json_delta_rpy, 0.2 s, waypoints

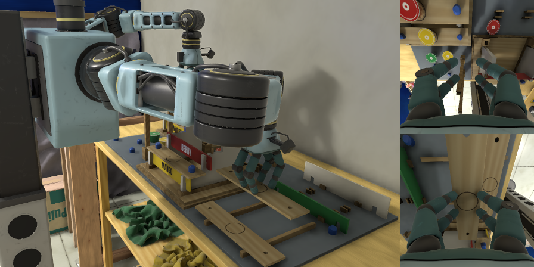R 356 -322 120, 0 0 -100, -100 2 0, 33, tips 19 -25 131, 19 25 132, -19 25 130, -19 -25 130. L 463 149 240, 0 0 -100, -1 -100 0, 30, tips 19 23 131, 19 -23 131, -19 -23 131, -19 23 131. Base. Camera -164 -862 477, 53 79 -31, 84 -55 3

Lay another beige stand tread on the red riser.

{"right": {"position": {"x": -15.2, "y": 34.5, "z": 53.3}, "rotation": {"roll": -0.1, "pitch": 0.3, "yaw": 0.1}, "grip": 0.17, "thumb": {"thumb_x": 0.0, "thumb_y": 21.3, "thumb_z": -7.8}, "index": {"index_x": 0.0, "index_y": -30.5, "index_z": -12.9}, "middle": {"middle_x": 0.0, "middle_y": -25.6, "middle_z": -10.3}, "ring": {"ring_x": 0.0, "ring_y": 25.4, "ring_z": -9.3}}, "left": {"position": {"x": 0.3, "y": -0.1, "z": -0.2}, "thumb": {"thumb_x": 0.0, "thumb_y": -0.3, "thumb_z": -0.1}, "index": {"index_x": 0.0, "index_y": -0.1, "index_z": -0.1}, "middle": {"middle_x": 0.0, "middle_y": -0.5, "middle_z": 0.2}, "ring": {"ring_x": 0.0, "ring_y": 0.3, "ring_z": -0.1}}, "base": {"forward": 0.1, "left": 0.0, "turn_left": 0.0}}
